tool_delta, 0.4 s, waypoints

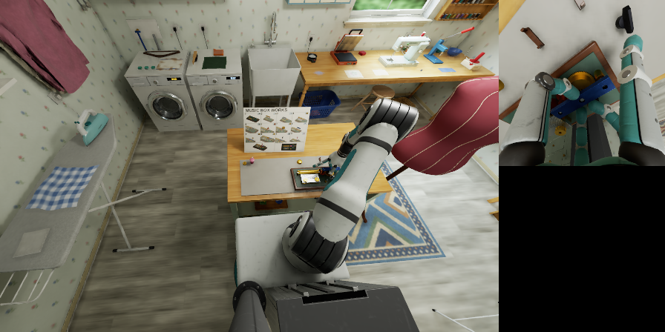R 507 866 524, 1 100 -7, 6 -7 -100, 21, tips 0 -20 133, 95 -31 143, 11 14 133, -11 14 132, -97 -31 142. Base. Camera 941, 1 84 54, 100 -1 0

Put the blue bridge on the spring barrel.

R500498513500500500485t500513490i504499497m501489494r499490495l498499499 B500500500
